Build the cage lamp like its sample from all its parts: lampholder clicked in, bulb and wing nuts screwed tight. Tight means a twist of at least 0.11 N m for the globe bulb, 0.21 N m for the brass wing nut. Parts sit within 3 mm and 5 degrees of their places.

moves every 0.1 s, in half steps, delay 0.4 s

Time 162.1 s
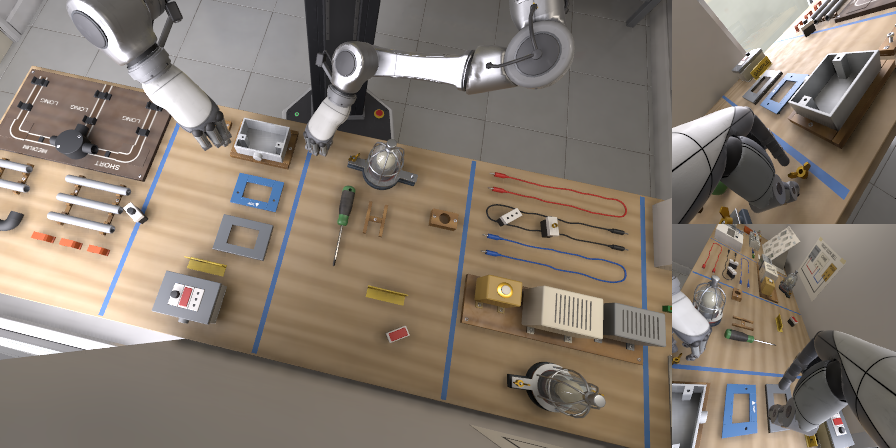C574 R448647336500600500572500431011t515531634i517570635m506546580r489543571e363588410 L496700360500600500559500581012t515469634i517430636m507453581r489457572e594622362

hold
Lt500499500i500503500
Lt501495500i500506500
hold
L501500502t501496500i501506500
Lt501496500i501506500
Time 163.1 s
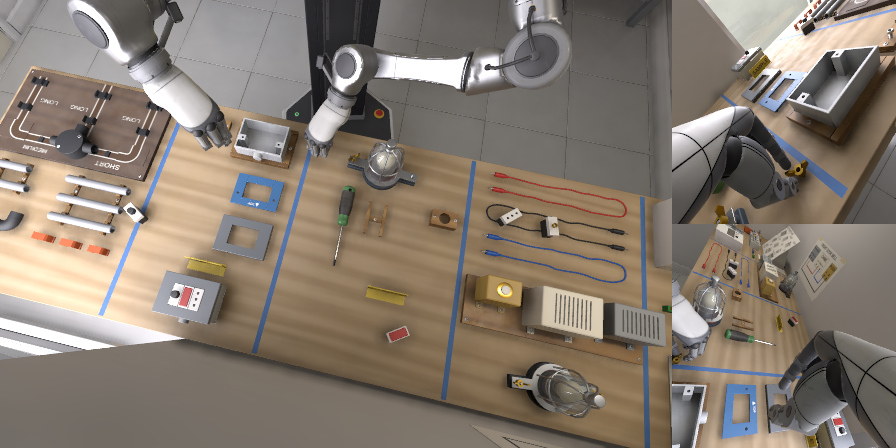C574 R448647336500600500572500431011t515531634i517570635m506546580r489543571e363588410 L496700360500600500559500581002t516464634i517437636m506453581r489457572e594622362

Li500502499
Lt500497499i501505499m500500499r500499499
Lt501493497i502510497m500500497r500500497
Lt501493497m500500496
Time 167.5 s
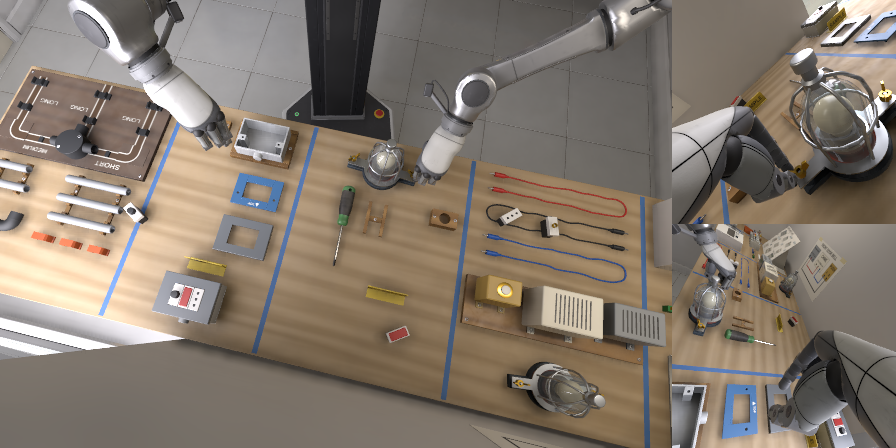C574 R448647336500600500572500431011t515531634i517570635m506546580r489543571e363588410 L557693336498600497546503589000t517459634i518444636m507451568r489453560e644602386

Lt501494498i501507498
Lt500498499i500502499
Lt500501500i500499500
hold
Li500498500
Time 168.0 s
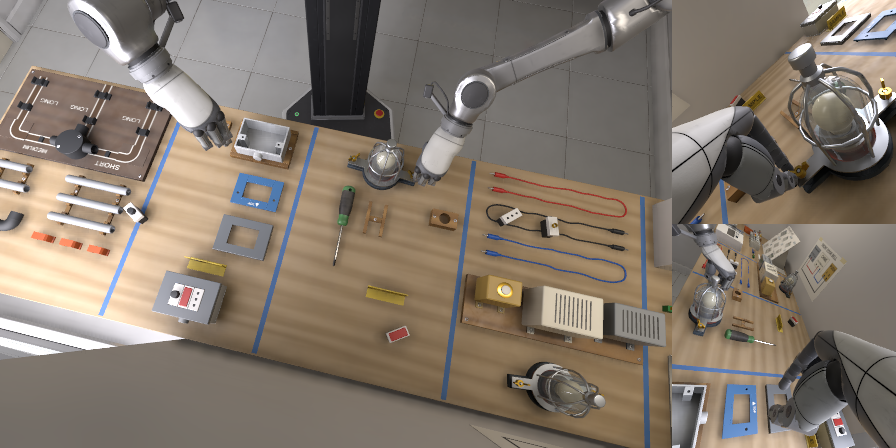C574 R448647336500600500572500431011t515531634i517570635m506546580r489543571e363588410 L557693336498600497546503589000t517459634i518444636m507451568r489453560e644602386

Lt500500499i500497500
Lt500502500i499494500
Lt499506500i498487499m500501503r500501503
Lt498510500i497478498m500501506r500503506
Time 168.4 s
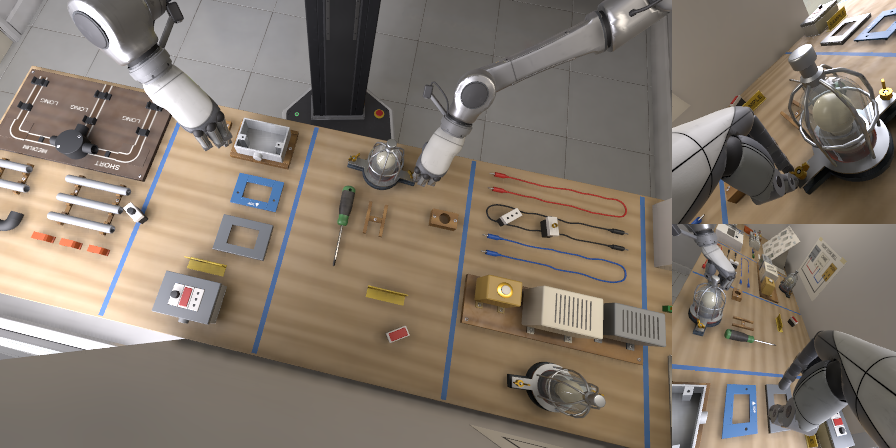C574 R448647336500600500572500431011t515531634i517570635m506546580r489543571e363588410 L557693336498600497546503589000t517461634i518445636m507451568r489453560e644602386

Lt499507500i498484498m500500506r500503507
Lt499503500i499494500m500499505r500502507
Lt500499500i500503501m500499504
Lm500500502r500500503
Lm500500502r500500502
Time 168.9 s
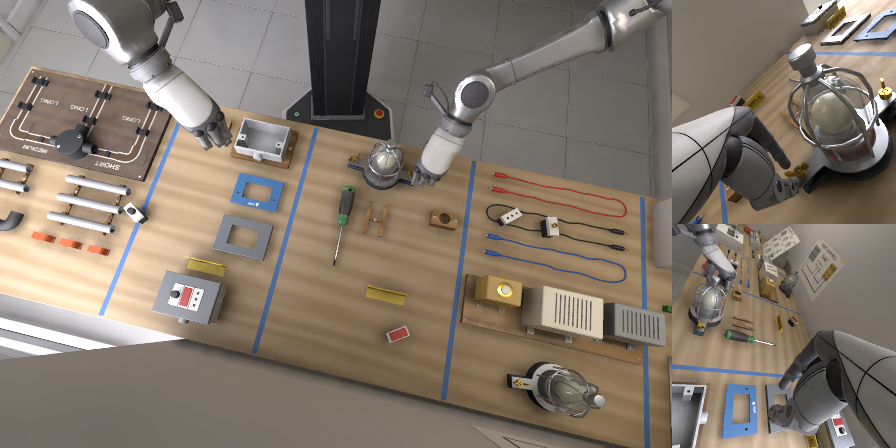C574 R448647336500600500572500431011t515531634i517570635m506546580r489543571e363588410 L557693336498600497546503589014t515470634i516427634m507452573r489456566e644602386

Li500502500m500500502
hold
Lm500500502
Lm500501501
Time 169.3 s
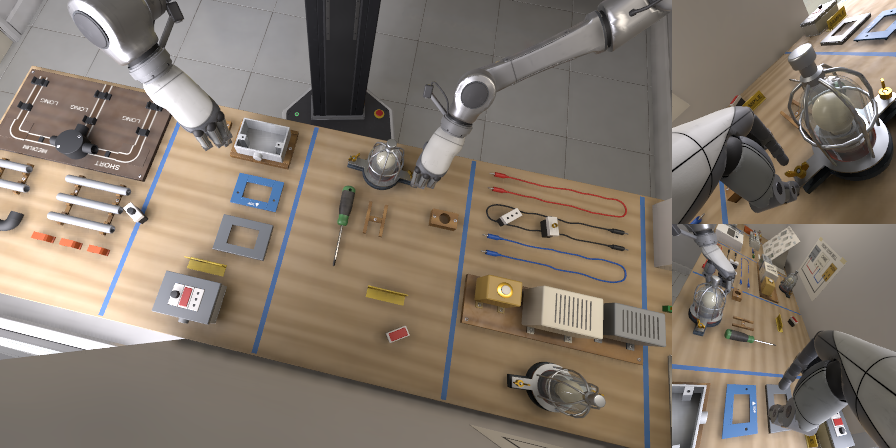C574 R448647336500600500572500431011t515531634i517570635m506546580r489543571e363588410 L557693336498600497546503589012t515469634i516430635m507452578r489457571e644602386

Lm500501501
R501496502 L501496502m500501501
R502484504 L501482502
R504474505500496500500t500502500i499499500 L499470503503500505500t500499500i500502500
R526488508499476498500 L497476508511500523500t500497499i500503499
R551514513497452495500t501509498i501492498m500501499r500500499 L493490512516500539500t501488497i502511497m500500498r500500498
R572536516495434494500t500501500i500499500m500501501r500500501 L495512509513500532500t500498500i500501500m499500501r499500500
R581550517495424494500t500503499i500498499m500500501r500500501 L500528504t500494499i501506499m499500500r500500499
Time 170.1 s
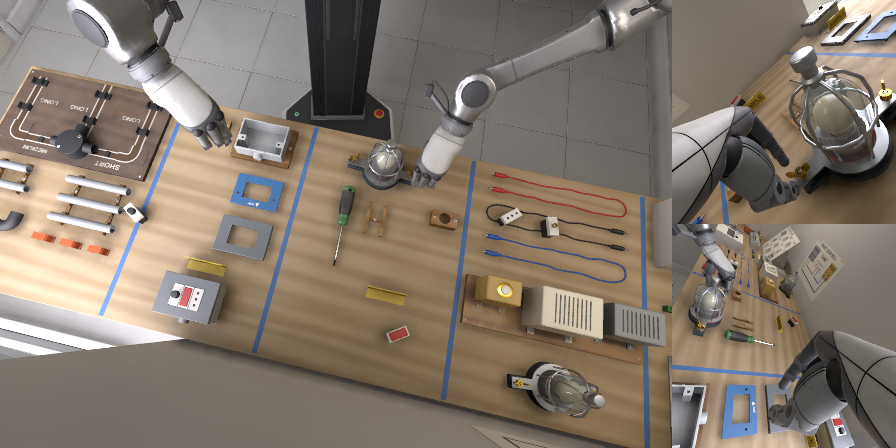C574 R448645336500600500573500431011t515531634i517570635m506546580r489543571e363586410 L557691336498600498546503589011t515469634i516430635m507453580r489457571e645600386

R584556518494420492500t500508498i501492498m500500498r500500498 L501522502502500504500t499505502i499495502m500500502r500500501
R585556519492420493500t500498500i500501500m501500500r500500499
R583554520490420494500t500504499i501496499m500500499r500500499 Lt499504501
R584554522490420494500t499494502i499505502m500500502r500500501
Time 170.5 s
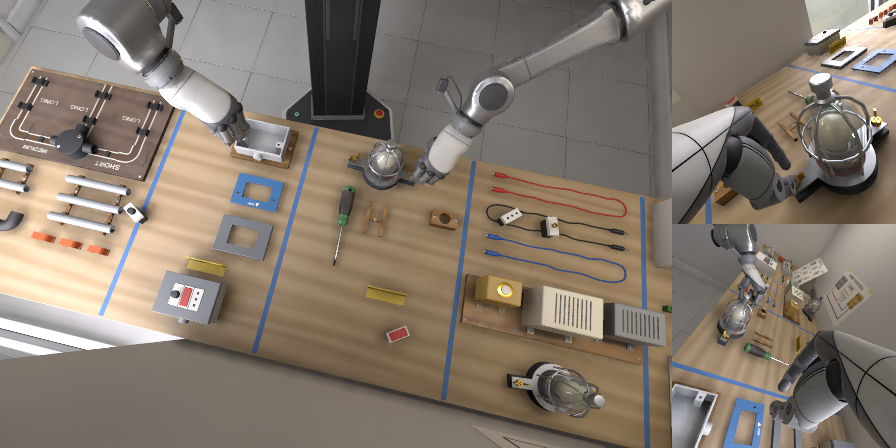C574 R460649339504600498593496464005t516536634i517567635m506547580r489543571e368593400 L555691338478597507545504589001t517463633i517436634m507453579r489457570e648603392

R586554521488420494500r500500501
R586554518487420495500
R585554519485420496500
R583554520484422494500t500499500
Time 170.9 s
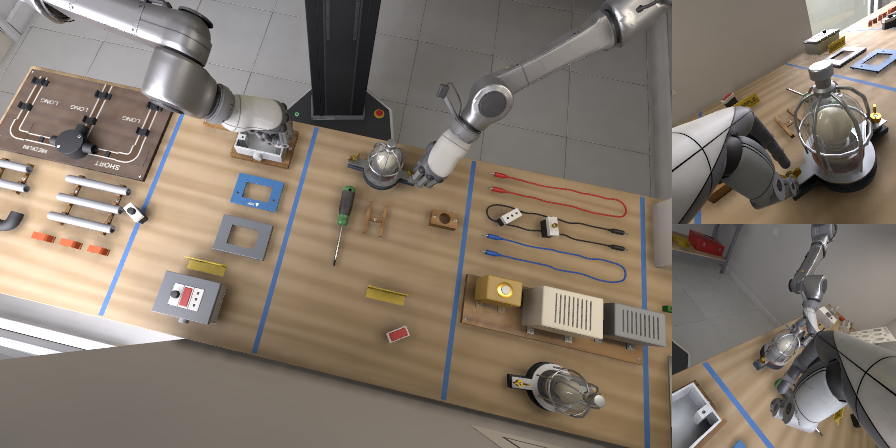C574 R479662342510599497597491524001t517539633i518564634m507547579r489543570e382606383 L555693338477597507545504589007t516466634i517433636m507453581r489457571e648604392

R583554520482422495500
R580554519481424498500
R570550517483434497500e607514460
R555546513486448498500
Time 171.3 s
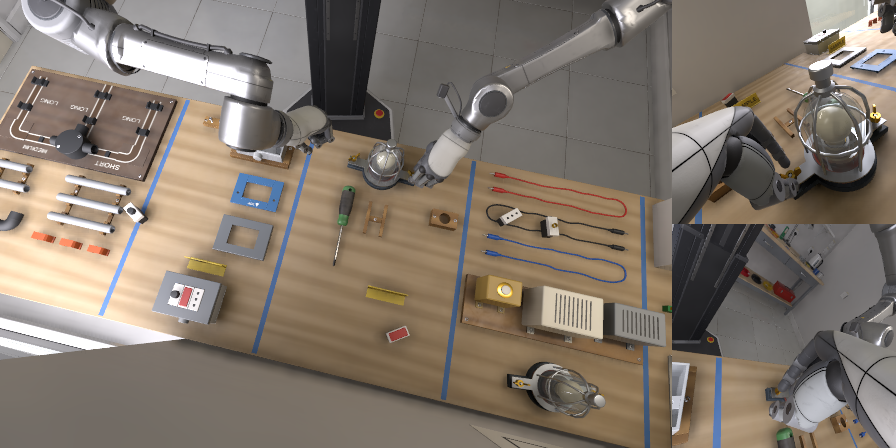C574 R498675346517598495565493576006t516535635i517567636m507547580r489543571e405617369 L555693338477597507545504589007t516466634i517433636m507453581r489457571e648604392

R528540509490470498500
R506532504
R497518504
hold
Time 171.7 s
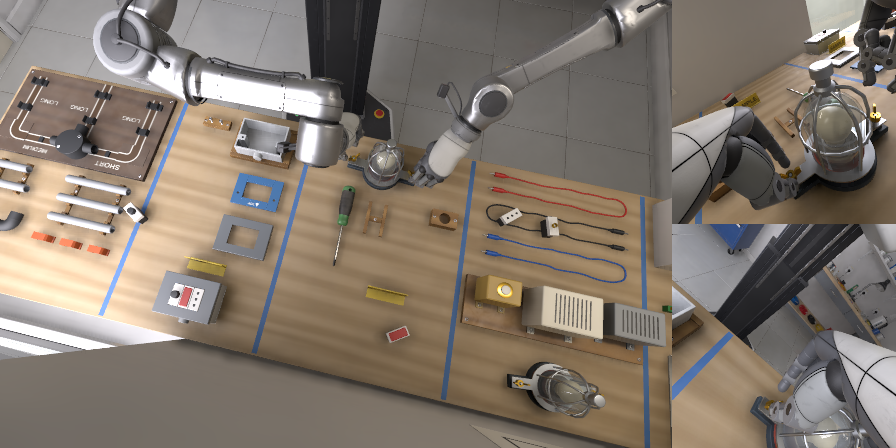C574 R515687349522597494517502599007t516534634i517567636m507547580r489543571e427622360 L555693338477597507545504589007t516466634i517433636m507453581r489457571e648604392

R498498501
hold
hold
hold
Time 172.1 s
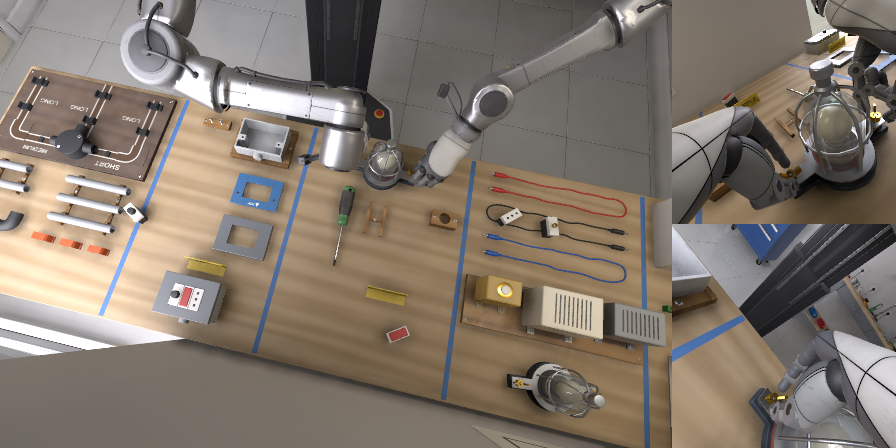C574 R518693350524597493508505600007t516534634i517567636m507547580r489543571e430624361 L555693338477597507545504589007t516466634i517433636m507453581r489457571e648604392

R495498503 L496498502
L495498503
R496498502
hold
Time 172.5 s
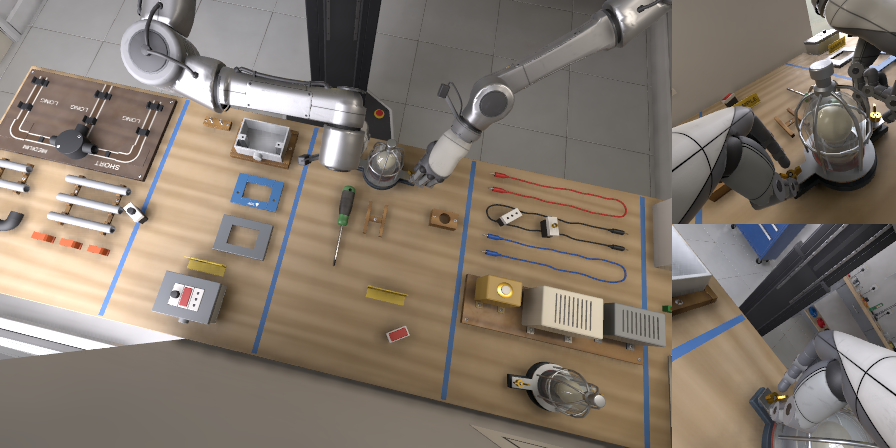C574 R518693350523597493508505600007t516534634i517567636m507547580r489543571e430624361 L555693338477597507545504589007t516466634i517433636m507453581r489457571e648604392

hold
R496502502 L498502501
R496506500500504500500 L496504502500504500500
R498506501504522500500 L496504502496520502500
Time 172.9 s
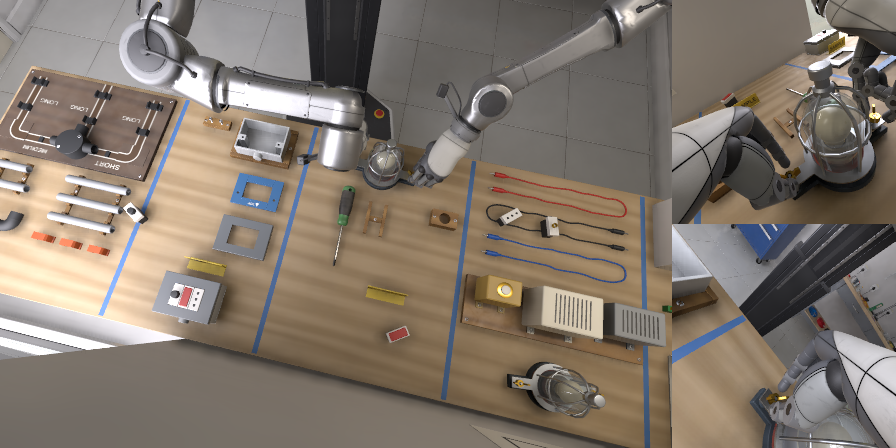C574 R517693350523597493508505600007t516534634i517567636m507547580r489543571e429624361 L555693338477597507545504589007t516466634i517433636m507453581r489457571e648604392

R498502501510544497500 L498502501490540503500
R497500504517568494500 L498498501485560505500
R496500502521588492500 L497498504481576507500
R497500504523598491500 L498498501478588506500
